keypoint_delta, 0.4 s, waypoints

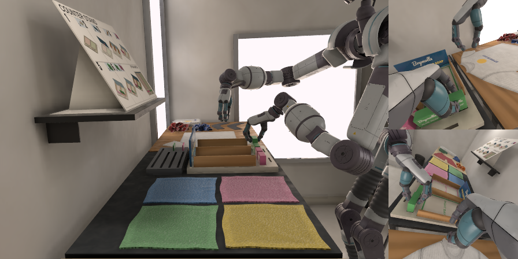R 168 256 1723, 0 100 0, -40 0 -92, 25, tips 21 35 153, 30 81 155, 6 81 155. L 302 348 1582, -9 95 31, 99 11 -6, 22, tips 22 -36 153, 30 -78 155, 5 -78 154. Base. Camera 434, -1 18 98, 100 4 0

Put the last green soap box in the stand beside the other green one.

R500500500498500496502500504t500500500i500501500m500500500 L500506500485498501514502500t503481495i500511497m500506498 B500500500
